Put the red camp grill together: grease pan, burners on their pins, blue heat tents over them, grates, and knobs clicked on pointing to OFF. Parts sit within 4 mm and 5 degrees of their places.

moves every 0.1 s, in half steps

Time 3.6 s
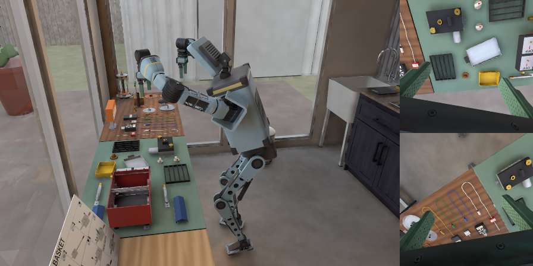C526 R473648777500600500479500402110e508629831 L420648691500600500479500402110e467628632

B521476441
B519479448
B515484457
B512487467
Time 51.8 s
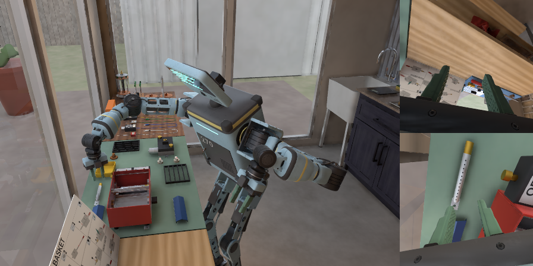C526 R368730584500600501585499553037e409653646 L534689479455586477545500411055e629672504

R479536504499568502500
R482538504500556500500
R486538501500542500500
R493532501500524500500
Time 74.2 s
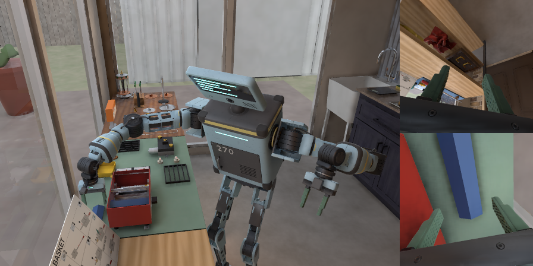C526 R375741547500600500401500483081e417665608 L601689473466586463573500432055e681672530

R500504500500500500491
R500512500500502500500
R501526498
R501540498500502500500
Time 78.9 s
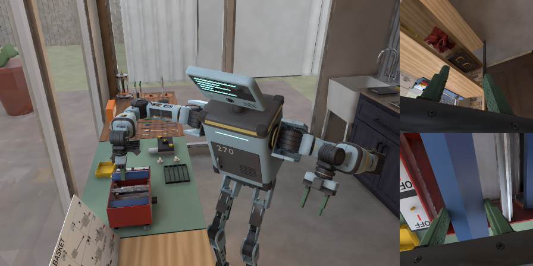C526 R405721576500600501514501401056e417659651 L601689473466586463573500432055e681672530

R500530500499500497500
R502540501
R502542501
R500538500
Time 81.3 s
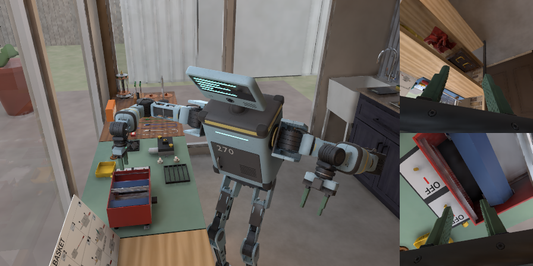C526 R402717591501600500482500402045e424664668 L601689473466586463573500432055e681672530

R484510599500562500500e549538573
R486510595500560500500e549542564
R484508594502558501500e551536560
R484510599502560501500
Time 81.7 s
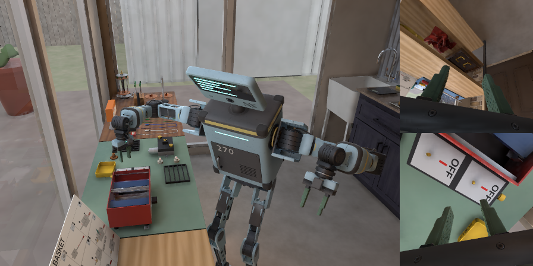C526 R398719616501600499435500424045e435673683 L601689473466586463573500432055e681672530

R484510599500560500500
R483512596500558500500
R484514594500560500500
R482516598500562500500
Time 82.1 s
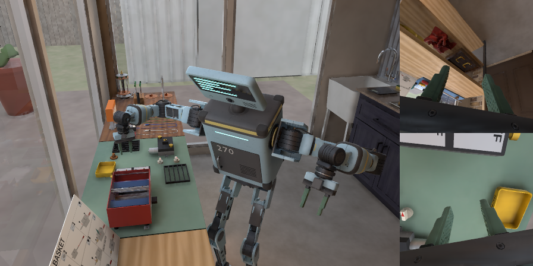C526 R395721637500600499408500461045e447678693 L601689473466586463573500432055e681672530

R483516600503562499500
R483516600502562501500
R483516600500562500500
R483514596500558500500
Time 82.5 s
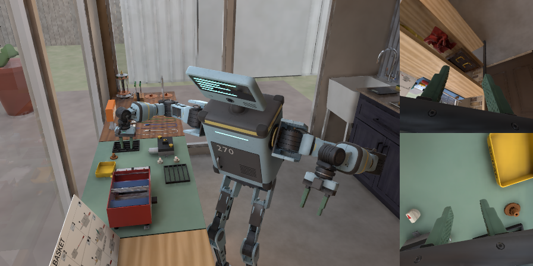C526 R391725660500600499400500509045e456679700 L601689473466586463573500432055e681672530

R484516594502558501500e529508514
R485516597502560501500e525516509
R484516599500562500500e519514506
R483516596500560500500e511506504
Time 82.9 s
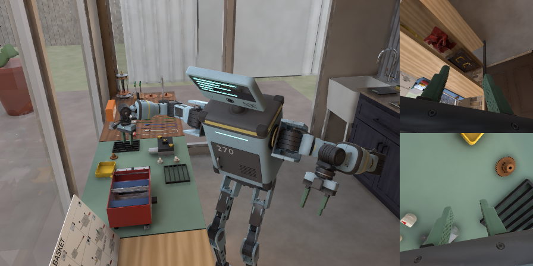C526 R388729681500600499415501552045e462681702 L601689473466586463573500432055e681672530

R483516596502558501500e503500502
R484514599502560501500e498502499
R484514599500560500500e493500496
R484516594500558500500e482500492
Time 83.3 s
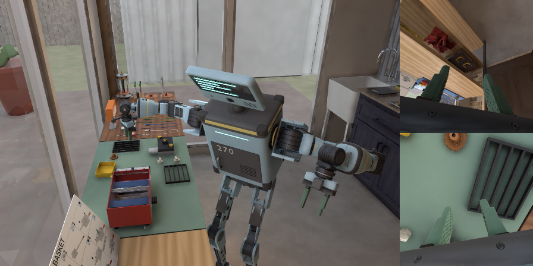C526 R385732703500600499447501585045e461682702 L601689473466586463573500432055e681672530

R484520587502554501500e479502488
R487530577502546501500
R490538559502536501500
R492544535502522501500
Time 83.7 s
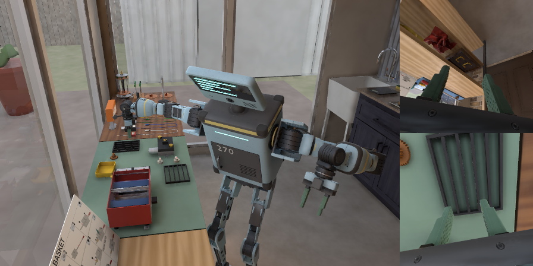C526 R382739720500600499481501598045e456682699 L601689473466586463573500432055e681672530

R494540515502510501500
R497530505
R500520500
R500508500
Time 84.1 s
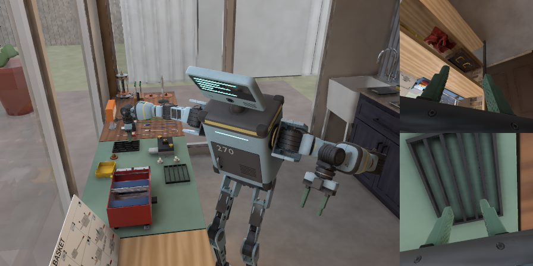C526 R382746722500600500486500599045e455684697 L601689473466586463573500432055e681672530

hold
hold
R501508498
R503518499
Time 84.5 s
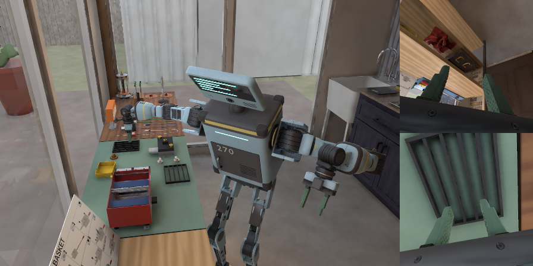C526 R382746722500600500486500599045e455684697 L601689473466586463573500432055e681672530

R503532499
R503540499
R503540499e496524491
R503536499
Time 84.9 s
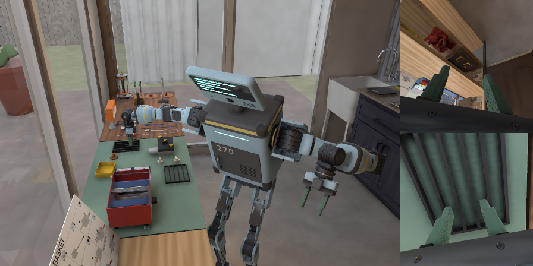C526 R382754721500600500485500599045e454688696 L601689473466586463573500432055e681672530

R503524499
R500512500
R499506502
hold
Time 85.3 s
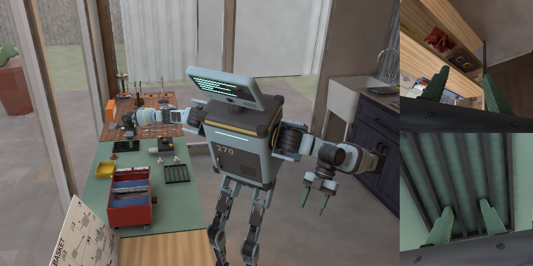C526 R383758721500600500486500599045e454690695 L601689473466586463573500432055e681672530

hold
hold
R501500498500500500460
R500500500500500500460
R500500500500500500460
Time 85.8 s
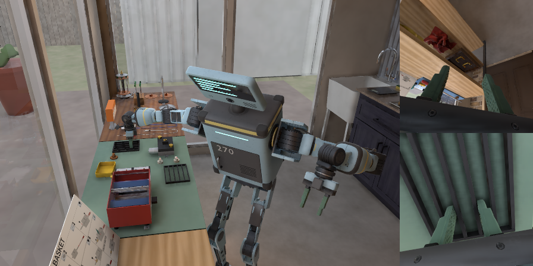C526 R383758721500600500486500599033e454690695 L601689473466586463573500432055e681672530

R500500500500500500467
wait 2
R500492500
R500478500
R499450497500500500500
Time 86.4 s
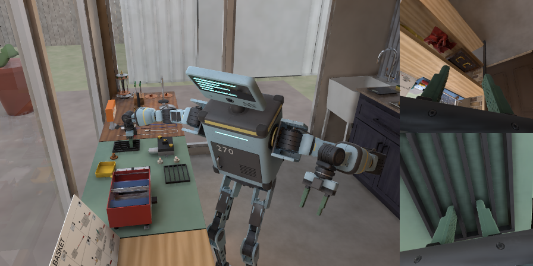C526 R383757722501600500486500599033e454689696 L601689473466586463573500432055e681672530

R498420495
R501402487499494502500e519470520
R505406471499486502500
R509424448500474500500
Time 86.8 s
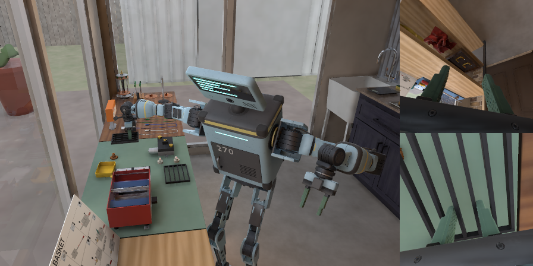C526 R383741719500600500482500598033e458682700 L601689473466586463573500432055e681672530

R511446423500462500500
R513462407499456502500
R514470400499452502500e517504507
R515474399499450502500e508508502
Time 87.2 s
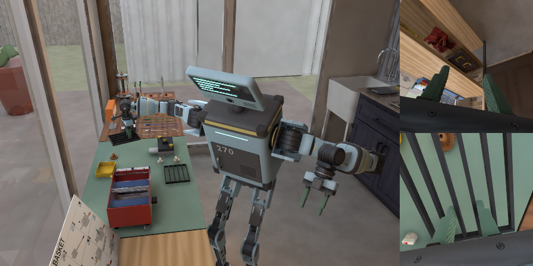C526 R386729700501600501450500587033e462681703 L601689473466586463573500432055e681672530

R514476400497452501500e502500501
R516476401497452501500e494494499
R515474399499450502500e488476498
R515474396497450501500e480470496
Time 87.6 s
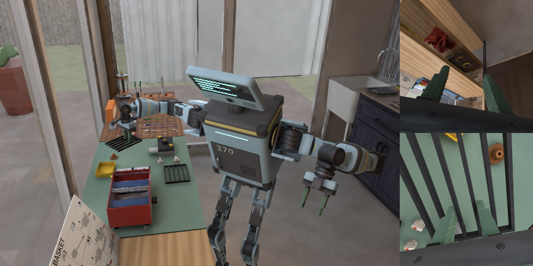C526 R389724678500600501422499562033e461678703 L601689473466586463573500432055e681672530

R515476394498450499500e474480490
R515476394497450501500e469490485
R515480396497450501500e465496481
R515484396497450501500e457496474
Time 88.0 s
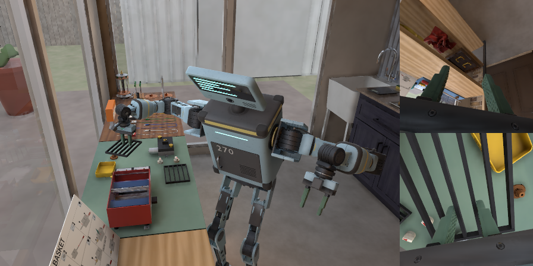C526 R392720655500600501404500528033e454675699 L601689473466586463573500432055e681672530

R516488397498450499500e456492473
R516492397498450499500e451490468
R516496397497450501500
R516496397497448501500
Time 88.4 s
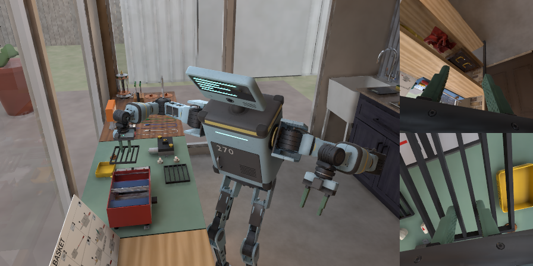C526 R396719632500600501401500489033e443672692 L601689473466586463573500432055e681672530

R516496397498448499500
R516496397498450499500
R516496397498450499500
R517496400498450499500
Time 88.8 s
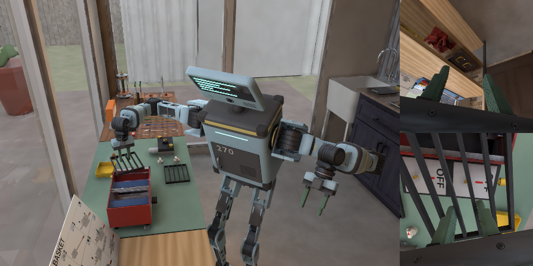C526 R399719610500600501413501451033e431667679 L601689473466586463573500432055e681672530

R517494400497450501500
R515494403497452501500
R514496405498454499500
R514496405498454499500
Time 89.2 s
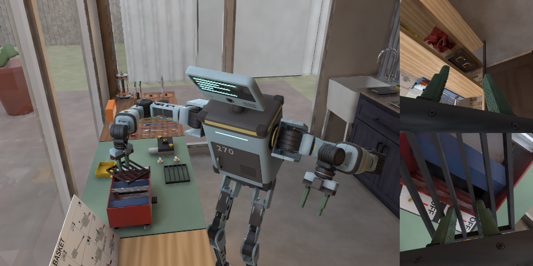C526 R402719588500600501437500422033e421663662 L601689473466586463573500432055e681672530

R516496401498452499500e468476414
R516494397498450499500
R515492399498452499500
R517496400498450499500
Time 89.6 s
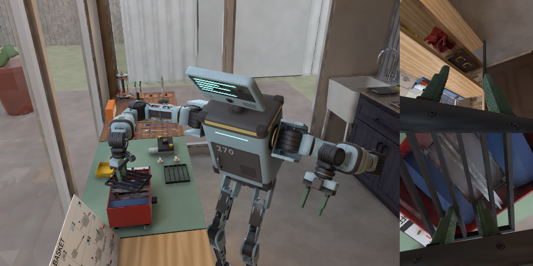C526 R406719565500600500471500404033e415659641 L601689473466586463573500432055e681672530

R515496399500450500500
R515496408500454500500
R514500421498460499500
R510502441498470499500
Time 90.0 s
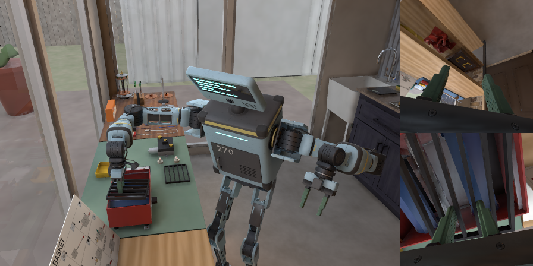C526 R409719545500600500506500400033e415658621 L601689473466586463573500432055e681672530

R506500464501484498500
R503498483501492498500
hold
hold
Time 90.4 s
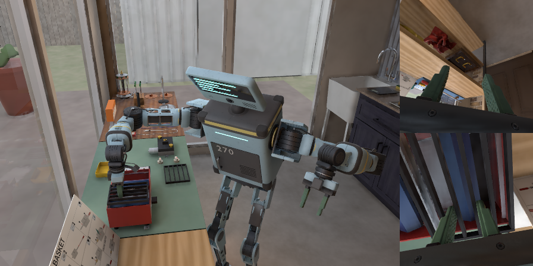C526 R409720540500600501515501401033e415658616 L601689473466586463573500432055e681672530

hold
hold
R502498501
R502500501499502497500
R503506502
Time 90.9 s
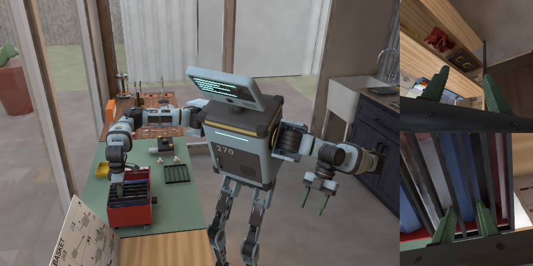C526 R409721540500600500514500401033e415658616 L601689473466586463573500432055e681672530

R503508502498500499500
R503512502498500499500
R502514501
R502516501
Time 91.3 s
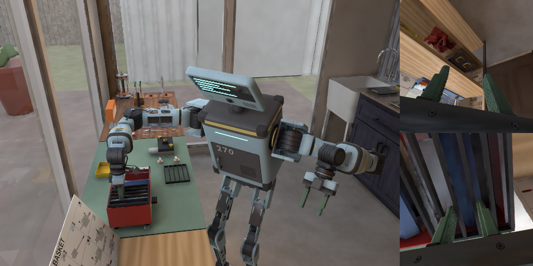C526 R410724540501600500514500401033e415660616 L601689473466586463573500432055e681672530

R501516498
R500514500
R500508500
R500506500
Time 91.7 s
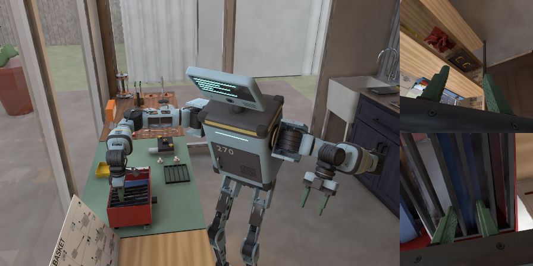C526 R410726540502600500514500401033e415661616 L601689473466586463573500432055e681672530

hold
hold
R500500500
R500492500e500492504
R500478500e501484507
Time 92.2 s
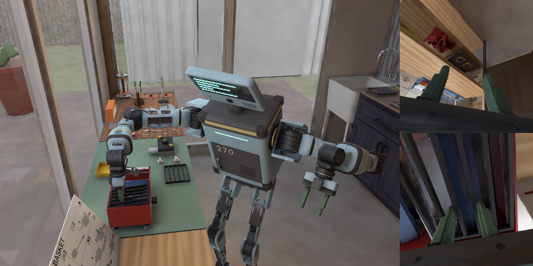C526 R410726540501600500514500401033e415660616 L601689473466586463573500432055e681672530

R500464500
R500464500
R500476500
R500486500
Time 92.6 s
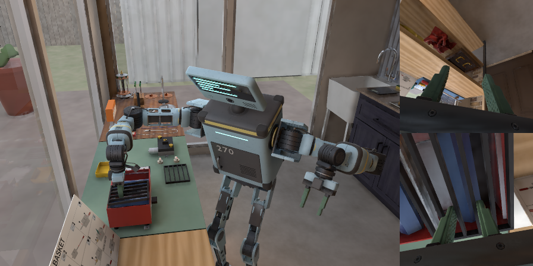C526 R410720540500600499514499401033e415658617 L601689473466586463573500432055e681672530

hold
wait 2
R500498500500500500500
R500502500499500502500
R500506500500500504500
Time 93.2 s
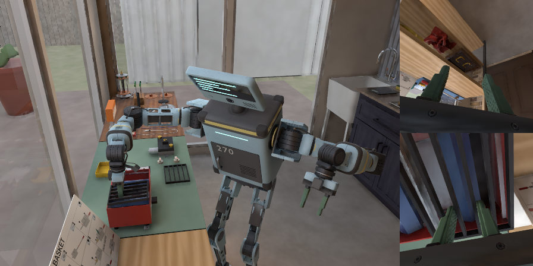C526 R410721540499600499514499401033e415658617 L601689473466586463573500432055e681672530

R500508500499500506500
R501512498
R500516500499500502500
R502516501
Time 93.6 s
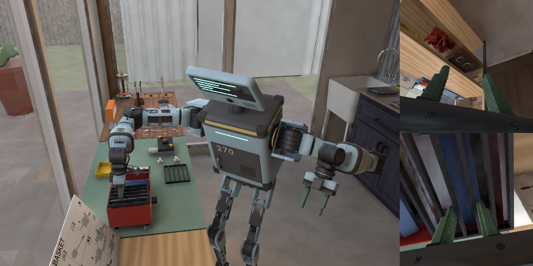C526 R409724540495600498514499401033e415659617 L601689473466586463573500432055e681672530

R502514501
R500510500501500498500
R502506501
R502500501
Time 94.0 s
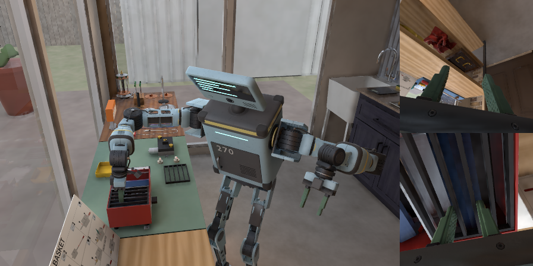C526 R409727540495600499514499401033e415660616 L601689473466586463573500432055e681672530

hold
hold
R502502501500500500510
hold
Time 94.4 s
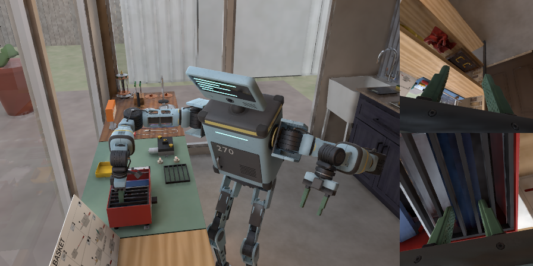C526 R409727540494600499514500401043e415660616 L601689473466586463573500432055e681672530

hold
hold
R500496500
R500486500
R500474500
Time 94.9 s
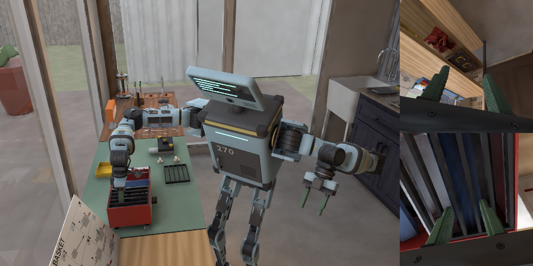C526 R410727540494600499514500401043e415660616 L601689473466586463573500432055e681672530

R500464500
R500460500
R498462499
R499472502
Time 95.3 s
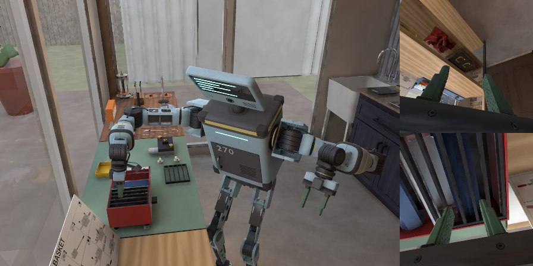C526 R410718540494600499514500401043e415657617 L601689473466586463573500432055e681672530

R500482500
R500492500
hold
hold
B500500499
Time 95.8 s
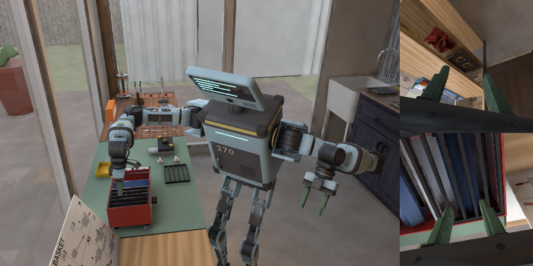C526 R410716540495600499514500401043e415656617 L601689473466586463573500432055e681672530

B498504493
B496510483
B493518471
B490524460
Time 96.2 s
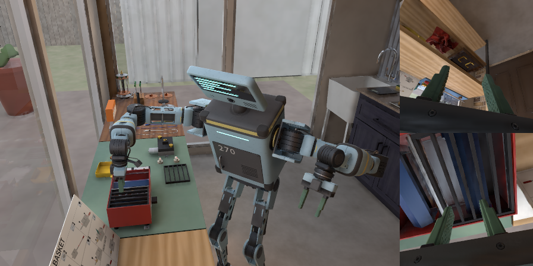C526 R410716547495600499509500400043e420656623 L598689471464586465570500428055e682672523

B488529452
B488532447
B488533446
B488532447
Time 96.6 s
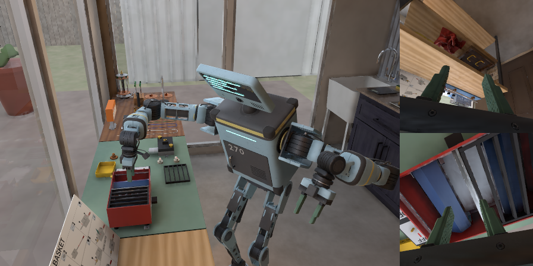C526 R417716567494600500493499400043e439656642 L591689463459586471558500418055e681672501

B489529451
B490525459
R497500501 B492519469
B495512480
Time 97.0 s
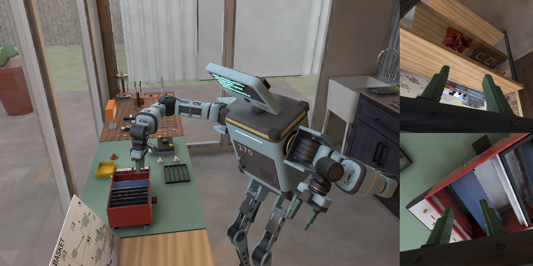C526 R426715583494600501481500402043e457656654 L585689457455586476547500412055e679672484

hold
hold
hold
hold
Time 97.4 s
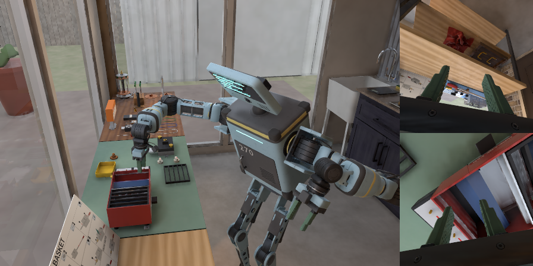C526 R426716585495600501479500402043e458656655 L583689457455586477545500411055e678672482

hold
hold
hold
hold
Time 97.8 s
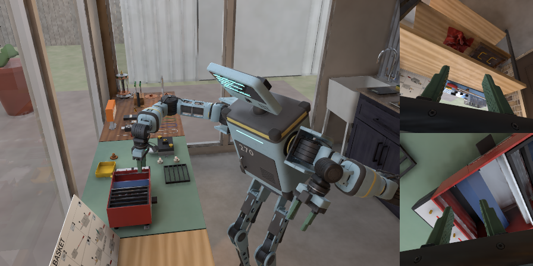C526 R426715585494600501479500402043e458656655 L583689456455586477545500411055e678672482

R505500507500504500500
R512502516500510500500
R521504532500518500500
R528508548499526497500
